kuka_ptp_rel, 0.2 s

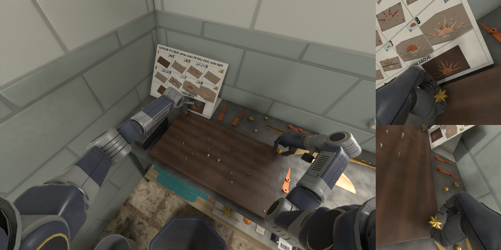R joints 45 24 2 79 35 -92 -72, 445 -425 43, 0 0 -100, 86 51 0, 11, tips 16 28 124, 16 62 125, 7 45 63, -10 43 56, -22 42 51. L joints 1 57 -58 39 32 -47 24, 684 19 41, 0 0 -100, -97 25 0, 10, tips 15 -31 124, 16 -65 125, 6 -45 63, -10 -43 56, -22 -42 50. Torso joints 628. Base. Head 0 53. Camera 109 -1 681, 60 0 -80, 0 -100 0

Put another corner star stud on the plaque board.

R: PTP_REL {A1 -0.01, A2 -0.24, A3 0.01, A4 -0.51, A5 -0.01, A6 0.61, A7 -0.43}
R: GRIP(0.0)
L: PTP_REL {A1 -0.21, A2 -0.19, A3 0.05, A4 -0.59, A5 -0.03, A6 0.58, A7 -0.11}
L: GRIP(0.0)
